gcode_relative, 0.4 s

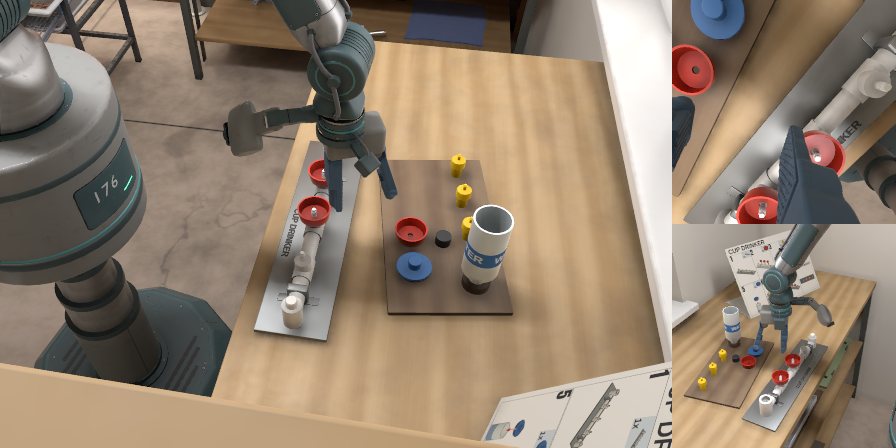R 549 63 106, 0 0 -100, -84 -54 0, 68. Base. Camera 763 -561 795, -22 62 -75, 94 33 0

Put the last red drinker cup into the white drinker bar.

G91 G1 X73.8 Y12.3 Z-36.7 A-0.4 B0.1 C22.6 S67.9
